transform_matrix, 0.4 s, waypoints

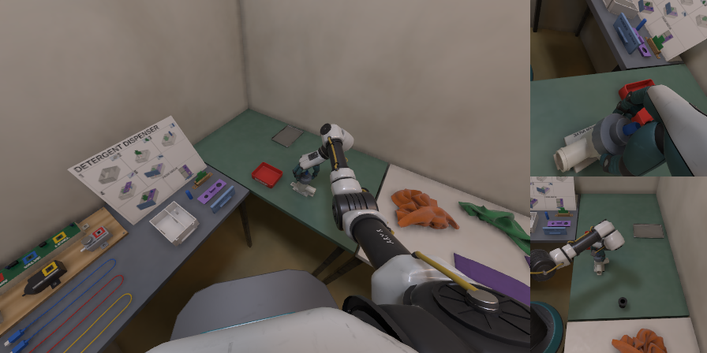R 547 -288 95, 0 0 -100, 12 99 0, 50, tips 15 14 124, 23 79 125, 6 79 125, -10 43 56, -22 42 51. Base. Camera 72 -18 719, 63 -11 -77, -17 -98 0
matrix: -0.992 0.123 -0.003 0.547 0.123 0.992 0.002 -0.288 0.003 0.002 -1.000 0.095; gripper: 0.050; thumb: 0.015 0.014 0.124; index: 0.023 0.079 0.125; middle: 0.006 0.079 0.125; ring: -0.010 0.043 0.056; little: -0.022 0.042 0.051
base: 0.000 0.000 0.000

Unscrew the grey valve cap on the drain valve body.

matrix: -0.995 0.096 -0.004 0.546 0.096 0.995 0.003 -0.287 0.004 0.003 -1.000 0.095; gripper: 0.065; thumb: 0.015 0.006 0.125; index: 0.023 0.088 0.125; middle: 0.006 0.087 0.125; ring: -0.010 0.043 0.059; little: -0.022 0.042 0.054
